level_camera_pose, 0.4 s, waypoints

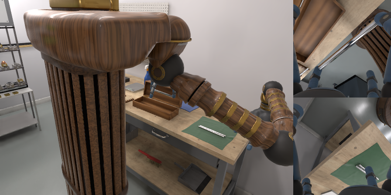R 610 598 864, 0 100 0, -73 0 68, 195, tips 0 -110 179, 146 0 157, 0 109 179, -146 0 157. L 125 498 1250, 0 100 0, 73 0 -69, 173, tips 0 97 180, 115 0 177, 0 -96 180, -116 0 177. Base. Camera 724, 1 40 92, 100 -3 0
R653650466500600500427500568195t500500500i500500500m500500500r500500500 L531624563500600500573500431173t500500500i500500500m500500500r500500500 B500500500

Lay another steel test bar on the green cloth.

Ri500500501r500500501 L562637546500600500573500432158t500466501m500550498
